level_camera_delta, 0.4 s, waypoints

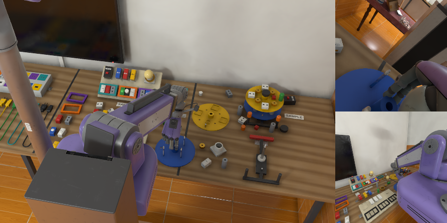R 31 1267 1019, 0 100 0, -21 0 -98, 23, tips 15 28 122, 23 66 123, 6 66 122, -8 30 75, -17 32 66. Base. Camera 1312, 0 72 69, 100 0 0

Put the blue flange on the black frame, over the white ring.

R503445503500500500485t503523492i498486497m500488496r500498494l501499493 B500500500
